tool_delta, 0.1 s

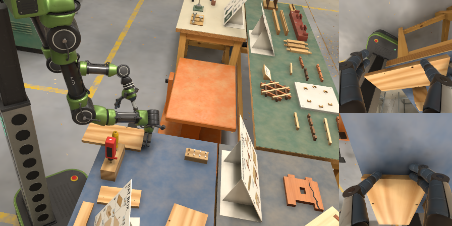R -4 1309 1337, -10 99 2, -2 1 -100, 60, tips 0 -40 145, 12 37 147, -12 38 147. L -132 1264 1511, -14 98 -14, 82 3 -58, 112, tips 0 65 146, 12 -64 146, -12 -64 146. Base. Camera 2108, 6 64 77, 100 -9 0

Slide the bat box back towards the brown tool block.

R485494503500500499499t500501500i500499500 L500500500500500500501t500500500i500500500m500500500
